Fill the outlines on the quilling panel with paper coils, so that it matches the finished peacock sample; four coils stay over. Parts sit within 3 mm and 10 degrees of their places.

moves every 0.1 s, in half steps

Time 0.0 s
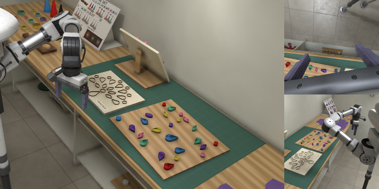C534 R454698518500600500414500551110e433656604

hold
B501498499
B502494496
B504488491
B507482485
B509476481
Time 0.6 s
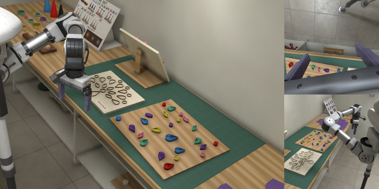C534 R459698515500600500415500553110e440656601

B511471477
B512467474
B513463471
B514459468
B515457466
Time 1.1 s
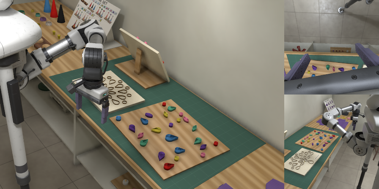C534 R477698499500600500420500560110e466656587

B516456465
B516455465
B516455465
B515456466
B514458467
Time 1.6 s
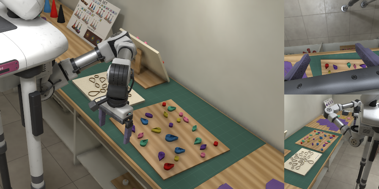C534 R498698476499600500428500570110e499656565

B514461469
B513465472
B511470476
B509474480
B508479484
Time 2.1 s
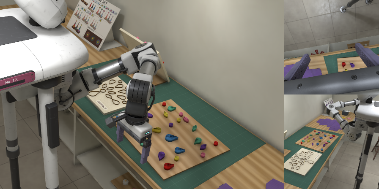C534 R512698456499600500435500576110e521656545

B506485488
B503492493
hold
hold
hold
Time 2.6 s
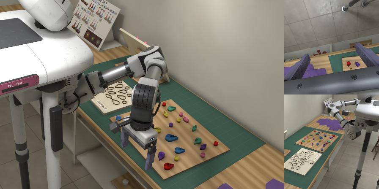C534 R515698452500600500437500578110e526656540

hold
hold
hold
R499500502500498500460
R502500507500496500460
R507498521500488500460
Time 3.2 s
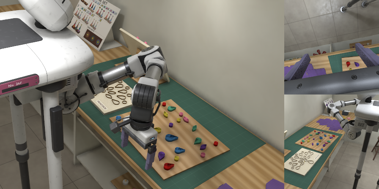C534 R515698452500600500436500577106e526656540

R512496539501480498460
R519496564501470498460
R524494584501462498460
R530494604502454499467
R533494618502450499500
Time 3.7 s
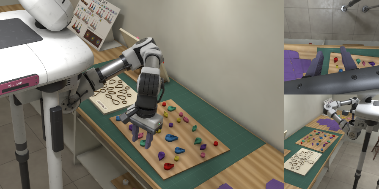C534 R520697469501600501417500556034e520655558

R535494624501450496500
R537494627501450496500
R537494627503450497500
R537494625503450497500
R537496625501450496500
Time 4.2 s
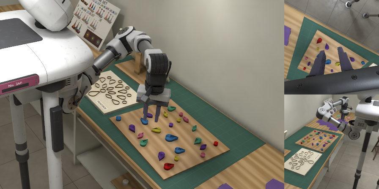C534 R529695502503600502401503515030e501657584

R537496625502448494500
R535494624502448494500
R535494624502450494500
R537494625502450494500
R537496625500450494500
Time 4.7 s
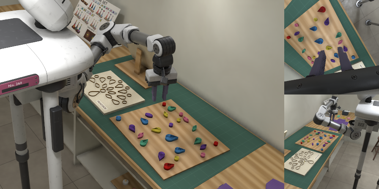C534 R539694534506600505405507470030e481661599

R537496625500450494500
R537496625500450492500
R537496625500450492500
R537496625500450492500
R537496625500450492500
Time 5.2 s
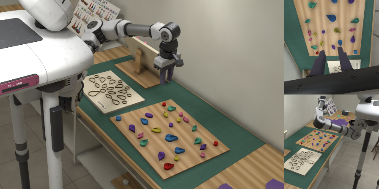C534 R548693566510599507428512432030e468663605

R537496625498450491500
R539496626498450491500
R540496624498450491500
R540496624496450491500
R538496623496450491500
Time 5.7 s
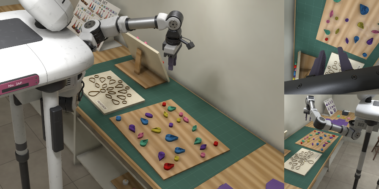C534 R557692598513599509465513407030e465663606

R539498626496452491500
R540498624496452491500
R540498624496450493500
R541498620496450493500
R538498609496454491500
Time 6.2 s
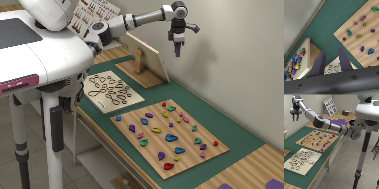C534 R565692631514598511509510401030e475664603

R532500592496456491500
R524500569498462493500
R519500549497470495500
R515498529499480496500
R511498513501488498500
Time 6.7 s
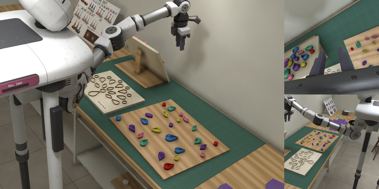C534 R570692648516598512539505408030e488665598

R505498504
hold
hold
R501500498500500500513
R499500496
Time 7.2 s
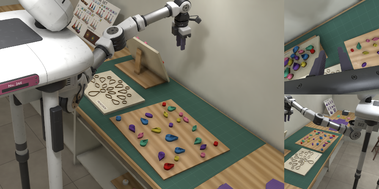C534 R571692648516598513541505409030e489665597

R492504483499504502500
R486510469499508504500
R480524453498512506500
R476542439496514505500e444528536
R473568434496514507500e442538535
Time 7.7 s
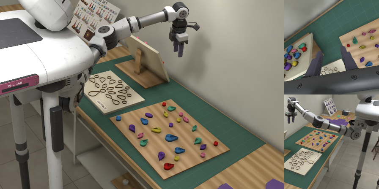C534 R567698637513599510533506406043e479667603

R472586438496516507500
R477598443495518509500
R479602448495518509500
R482608455495516509500
R484610462495516509500
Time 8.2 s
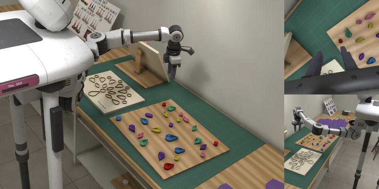C534 R561724624507600506518505402043e469678609

R487610467493518509500
R488608470494518507500
R490600476496516505500
R492586483496514505500
R495564490496514505500
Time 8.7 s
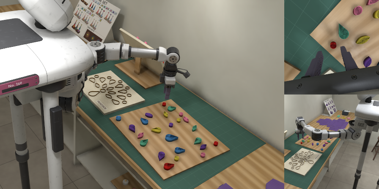C534 R558749618502600501504501400043e467691611

R498546493497510503500
R499528496498508501500
R499514498
R498504499499502502500
hold
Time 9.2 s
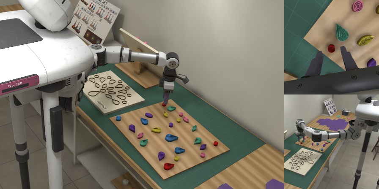C534 R558754617500600500499500400043e468694611

hold
hold
R499510502500500500490
R498522501
R498526501
R499520502
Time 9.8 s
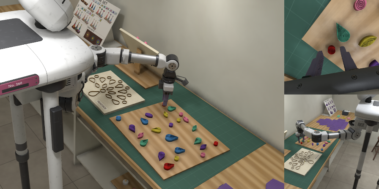C534 R558757617499600500499500400034e468696611

R502514501
R500510500500500500482
R500506500
R500504500
hold
R500504500500500500496
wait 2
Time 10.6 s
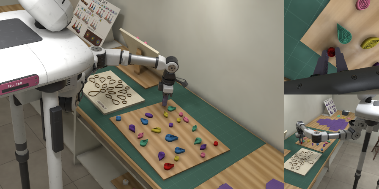C534 R558759617500600500499500400018e468697611

R500492500
R498480501
R490468505500504500500
R477462514500510500500e476490505
R455466527500518500500
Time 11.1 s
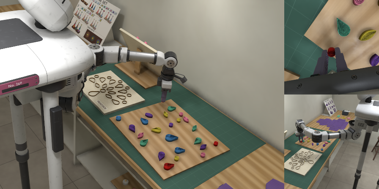C534 R555753619500600500494500400018e466695611

R435472538500524500500
R412480552500532500500
R398488560500538500500
R388496566500540500500
R388498566499540502500
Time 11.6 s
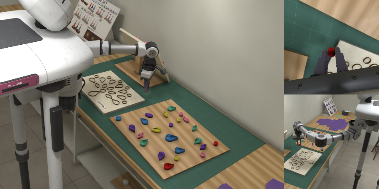C534 R530749633501600500464500407018e444693613

R388500566499538502500
R388500566499540502500
R388500566500540500500
R388500566500540500500
R388500566500540500500
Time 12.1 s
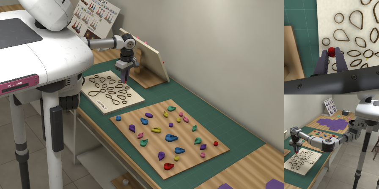C534 R501749649501600500434500425018e422693610

R388500566499540502500
R388500566499540502500e445504480
R390500564502540501500e448506479
R402502557502536501500e457508482
R417504549500534500500e469502485
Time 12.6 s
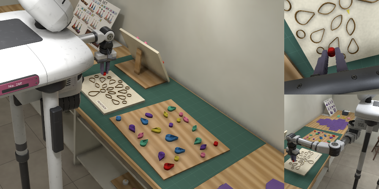C534 R474749665500600500413500451018e408694605

R438508536500528500500e483502493
R452512528500522500500
R472512517502514501500
R485512510501508502500
R495514503499504502500
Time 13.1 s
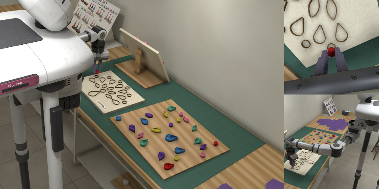C534 R465752670500600500407500464018e405695603

R500512500
hold
hold
hold
R499506502
R499512502
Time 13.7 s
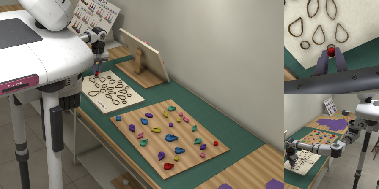C534 R465754670500600500406499465018e405696604

R499516502
R502514501
R502514501
R500512500
R500508500
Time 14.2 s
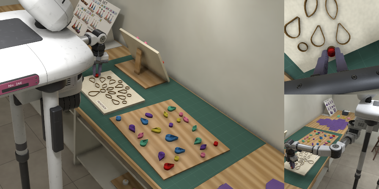C534 R465758671500600499406500465018e405697604

hold
hold
hold
R500500500500500500510
R500500500500500500507
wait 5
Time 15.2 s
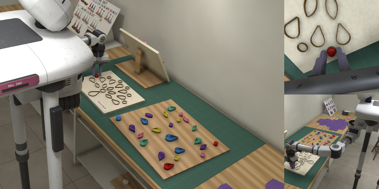C534 R465758671500600500406500465025e405698604

hold
R500496500
R501486498
R506478487500500500508
R516470473
R530470454
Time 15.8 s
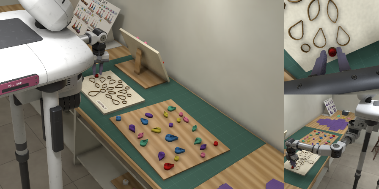C534 R467754668500600500406500465025e404696603

R543472435500502500500
R556482414
R565488398500502500500
R569494389500502500500
R572496387e507502504
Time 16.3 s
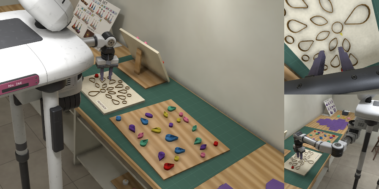C534 R481749646499600500406500466033e403693602

R574498388498504499500e520510512
R574500386e529508515
R574500386
R572504385500502500500
R574500388
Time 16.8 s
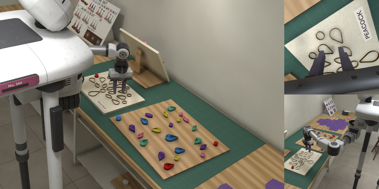C534 R500749617499600500405500468033e411693606

R574500388499502498500
R574500388498502499500
R572500387498504499500
R572500387e600504520
R572500387
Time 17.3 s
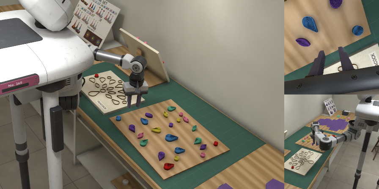C534 R519749588500600500405500470033e432692612

R574500388500502500500
R574500388500504500500
R574498388
R572500387499502498500
R572500387499502498500
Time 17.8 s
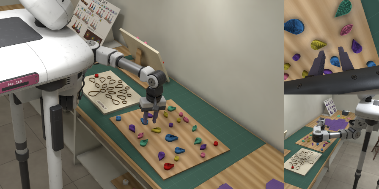C534 R538749560499600500404500472033e464691612

R572500387
R572500387498502499500e624506452
R572504387498504499500e623510440
R568506395
R560510405
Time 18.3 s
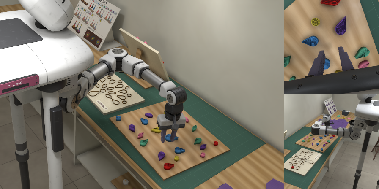C534 R556750531499600500403499474033e496692599

R549516424500502500500
R536518446
R524516465
R512514480
R505510491
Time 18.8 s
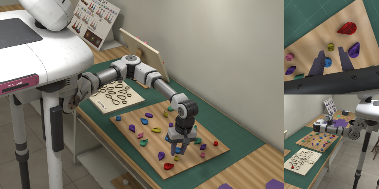C534 R564754518499600500403499475033e509693589

hold
hold
hold
R501510502
R501520502501502498500
R502522501
